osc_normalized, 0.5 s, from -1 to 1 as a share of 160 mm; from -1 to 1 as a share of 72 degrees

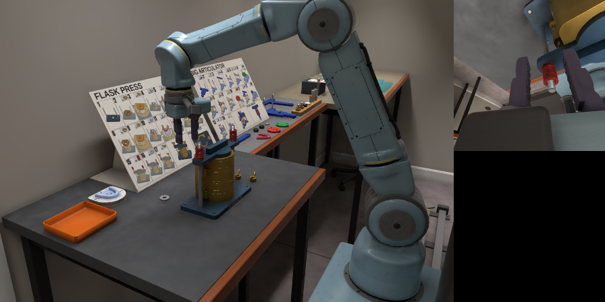R 541 87 188, -1 0 -100, -35 -94 0, 34. Camera 4 786 483, 47 -81 -35, -86 -51 0

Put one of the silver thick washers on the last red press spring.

[0.414, 0.022, -0.611, -0.003, -0.006, 0.000, 0.07]
